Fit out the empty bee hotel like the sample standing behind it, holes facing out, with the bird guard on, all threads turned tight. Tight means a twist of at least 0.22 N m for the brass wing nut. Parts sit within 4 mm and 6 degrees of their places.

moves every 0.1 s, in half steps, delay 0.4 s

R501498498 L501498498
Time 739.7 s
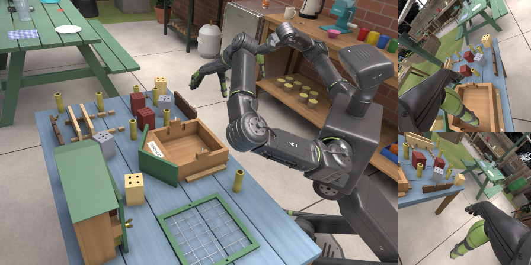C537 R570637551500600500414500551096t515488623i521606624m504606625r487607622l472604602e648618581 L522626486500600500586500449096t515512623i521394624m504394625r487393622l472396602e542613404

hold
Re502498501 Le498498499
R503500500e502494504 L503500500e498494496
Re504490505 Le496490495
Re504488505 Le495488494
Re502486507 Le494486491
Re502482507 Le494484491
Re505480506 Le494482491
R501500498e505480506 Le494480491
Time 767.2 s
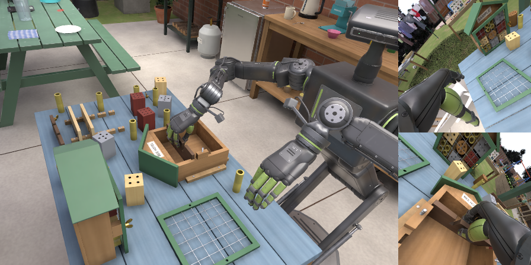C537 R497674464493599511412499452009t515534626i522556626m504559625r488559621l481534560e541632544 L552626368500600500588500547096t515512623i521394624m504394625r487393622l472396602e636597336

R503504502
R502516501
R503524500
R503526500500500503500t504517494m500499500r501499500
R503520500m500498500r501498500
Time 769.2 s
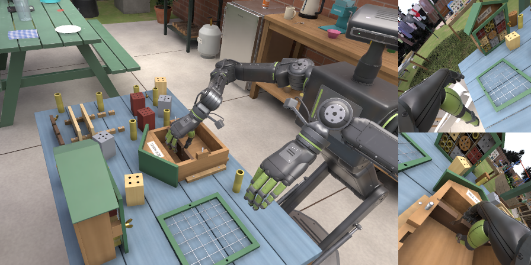C537 R497680464492599511412498452031t515523624i521568626m504569625r488569621l481534560e542635545 L552626368500600500588500547096t515512623i521394624m504394625r487393622l472396602e636597336

R502472501
R502442501
R499412512500504500500
R495400526500506500500
R487418560498514499500
R480448593497524498500
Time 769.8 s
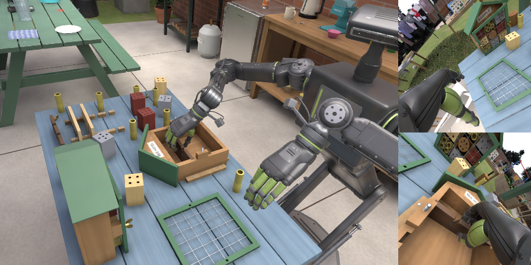C537 R497678464492599511412498452029t515525624i521568626m504569625r488569621l481534560e542634545 L552626368500600500588500547096t515512623i521394624m504394625r487393622l472396602e636597336

R474474613496530499500
R473492618496530499500
R472498619497530498500
R472498617497530498500
R472498617496530499500
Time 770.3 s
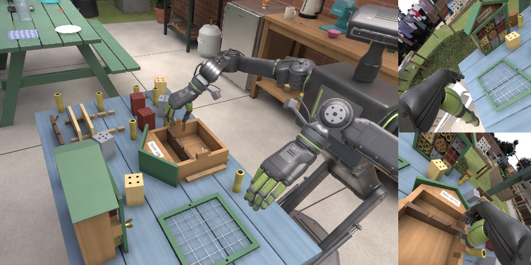C537 R493657479494599510406498465029t515525624i521568626m504569625r488569621l481534560e545626551 L552626368500600500588500547096t515512623i521394624m504394625r487393622l472396602e636597336

R472498617496530499500
R473498618496530499500
R473496618497530500500
R473496618497530500500
R473498618497532500500
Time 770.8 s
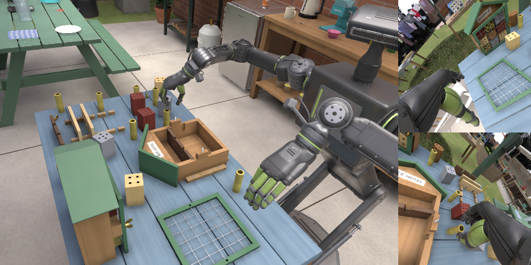C537 R486657511498600507400499492029t515525624i521568626m504569625r488569621l481534560e558619567 L552626368500600500588500547096t515512623i521394624m504394625r487393622l472396602e636597336

R475498616497532500500
R473498615496530502500
R475496616496530502500
R476496615497530500500
R479496597497524500500
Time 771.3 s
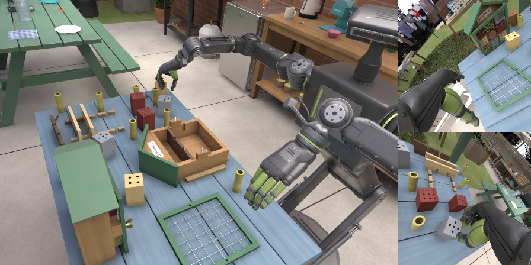C537 R478657543501600504402500521029t515525624i521568626m504569625r488569621l481534560e568614574 L552626368500600500588500547096t515512623i521394624m504394625r487393622l472396602e636597336

R483498575499520502500
R490498543500512503500
R498496519
R502496504
hold
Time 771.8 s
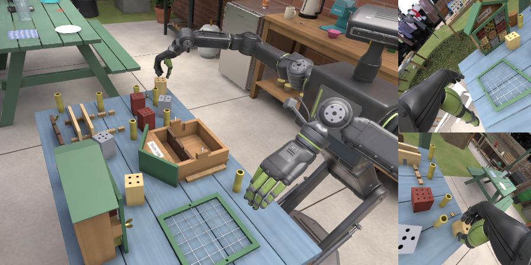C537 R471657570501600500410501543029t515525624i521568626m504569625r488569621l481534560e568613574 L552626368500600500588500547096t515512623i521394624m504394625r487393622l472396602e636597336

hold
hold
hold
R502496497500502500500
hold
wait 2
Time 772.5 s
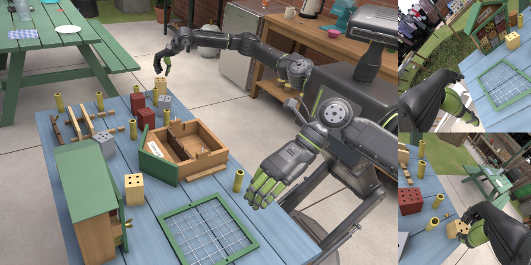C537 R470657577500600500412500548029t515525624i521568626m504569625r488569621l481534560e567614574 L552626368500600500588500547096t515512623i521394624m504394625r487393622l472396602e636597336

B499499502
B498494507
B495488514
R503500502 B492481522
B489475530
B487468537
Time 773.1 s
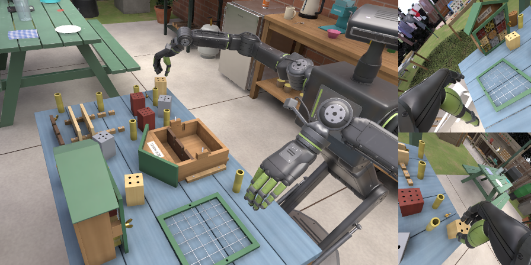C537 R469657576500600500413500549029t515525624i521568626m504569625r488569621l481534560e567614574 L552627368500600500588500547096t515512623i521394624m504394625r487393622l472396602e636597336

B486463543
B484458549
B482453556
B481449560
B480445565
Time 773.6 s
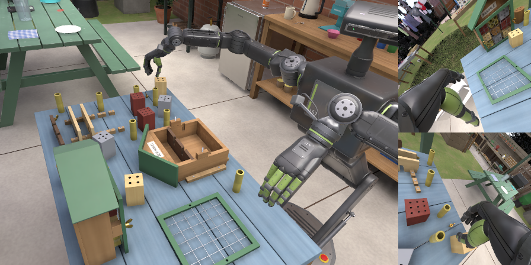C537 R457657571500600500408500539029t515525624i521568626m504569625r488569621l481534560e556614578 L561626373500600500583500556096t515512623i521394624m504394625r487393622l472396602e646597348

B479442569
B478439571
B477437573
B477436575
B477436576
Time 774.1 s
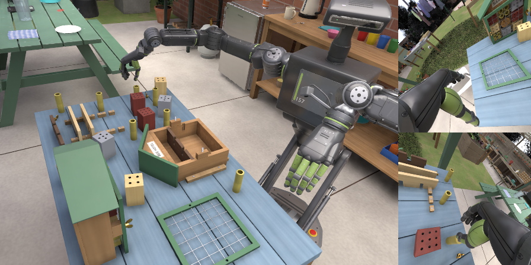C537 R432657555500600500402500518029t515525624i521568626m504569625r488569621l481534560e528614584 L578626385500600500568500573096t515512623i521394624m504394625r487393622l472396602e665597378

B477436575
B477437574
B478438573
B478440570
B479443567
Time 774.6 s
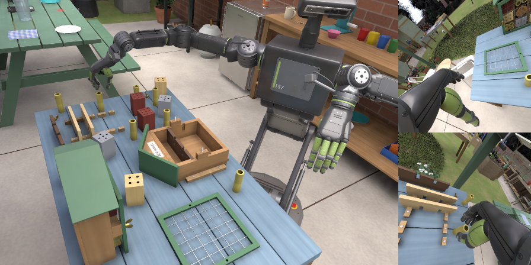C537 R407657529500600500401500490029t515525624i521568626m504569625r488569621l481534560e492614583 L593626406500600500545500589096t515512623i521394624m504394625r487393622l472396602e680597422

B480447563
B482451558
B483456552
B485461546
B487466540
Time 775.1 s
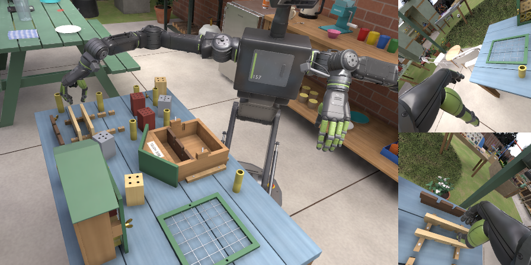C537 R392657501500600500406500467029t515525624i521568626m504569625r488569621l481534560e458614572 L602626426500600500523500597096t515512623i521394624m504394625r487393622l472396602e682597467

B489472533
B491478527
B493485519
B496491511
hold
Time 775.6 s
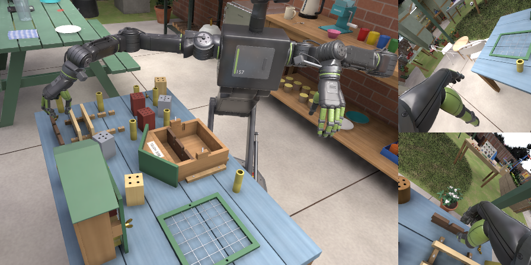C537 R384657477500600500414500449029t515525624i521568626m504569625r488569621l481534560e436614560 L605626443500600500504500600096t515512623i521394624m504394625r487393622l472396602e676597499

hold
hold
hold
hold
hold
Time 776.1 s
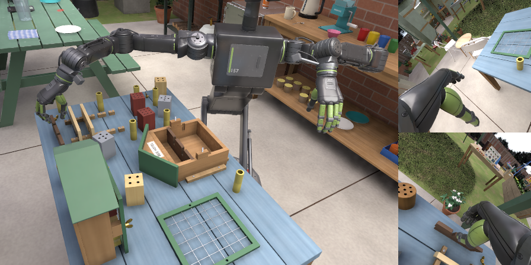C537 R384657469500600500417500444029t515525624i521568626m504569625r488569621l481534560e430614554 L606626449500600500498500600096t515512623i521394624m504394625r487393622l472396602e673597509

hold
hold
R496506522
R490518540
R491528536
